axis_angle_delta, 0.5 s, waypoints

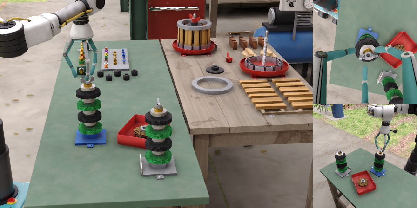R 478 -129 272, 0 0 -100, 100 -7 0, 57, tips 0 -33 200, 31 18 200, -32 18 200. Base. Camera 889 -1899 947, -7 91 -41, 100 8 0

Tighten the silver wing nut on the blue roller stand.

position: 0.1 0.1 -2.1; rotation: 0.13 -0.16 0.98 0.4; gripper: 3.0; thumb: 0.0 1.3 -0.1; index: -1.5 -0.9 -0.2; middle: 1.5 -0.8 -0.2
base: 0.0 0.0 0.0
